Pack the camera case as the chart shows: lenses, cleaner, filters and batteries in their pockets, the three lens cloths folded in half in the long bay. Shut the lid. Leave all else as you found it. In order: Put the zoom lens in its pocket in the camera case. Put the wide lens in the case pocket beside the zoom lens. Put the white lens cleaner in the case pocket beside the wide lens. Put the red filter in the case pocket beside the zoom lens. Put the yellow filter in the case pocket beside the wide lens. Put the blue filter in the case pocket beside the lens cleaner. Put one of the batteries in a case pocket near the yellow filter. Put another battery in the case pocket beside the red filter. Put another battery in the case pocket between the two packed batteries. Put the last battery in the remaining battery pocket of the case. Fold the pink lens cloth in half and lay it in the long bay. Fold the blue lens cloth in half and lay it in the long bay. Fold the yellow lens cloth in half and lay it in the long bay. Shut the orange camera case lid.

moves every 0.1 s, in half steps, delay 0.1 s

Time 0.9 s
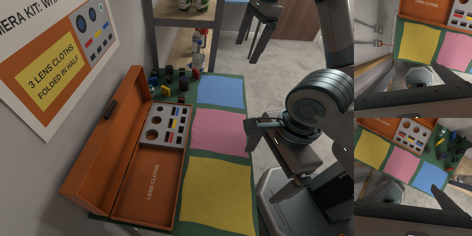C550 R565593416485599497485501599128e643550460 L557615305500600500481500598128e619562249

R489554557489500534500e574548576
R491558546488496536500e572556573
R492560532486494534500e566562570
R495558517485490533500e559564563
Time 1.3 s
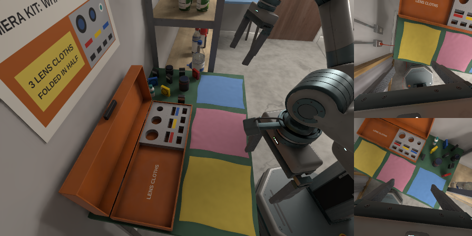C550 R563602425466594490484504599128e655557473 L557615305500600500481500598128e619562249

R498552504485490530500e548562556 L502498499
R501546494487488526500e539558548
R503538488489488522500e529550539
R503528485490490516500e519540531
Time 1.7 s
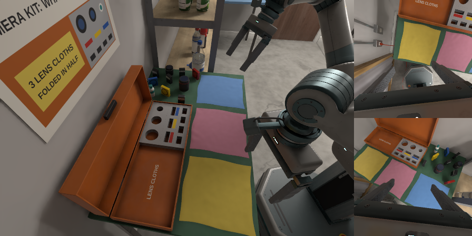C550 R562611426452586481478509597128e664567482 L557615306500600500481500598128e619562249

R503518485493492511500e511528520
R504510489495496507500
hold
hold
